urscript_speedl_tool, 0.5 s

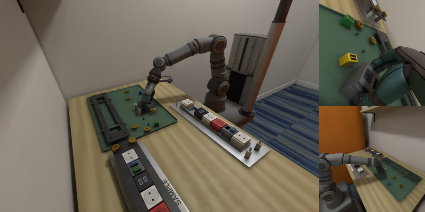R -74 414 648, -16 99 -5, -45 -12 -88, 47, tips 12 10 104, 18 69 105, 3 70 105. Base. Camera 453, -2 55 83, 100 3 0

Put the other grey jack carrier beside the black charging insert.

speedl(in_tool([0.034, 0.096, -0.111, 0.07, -0.06, 0.51]), a=5)
rq_move(153)
set_thumb([0.000, 0.000, 0.000])
set_index([0.000, 0.000, 0.000])
set_middle([0.000, 0.000, 0.000])
set_base([0.000, 0.000, 0.000])
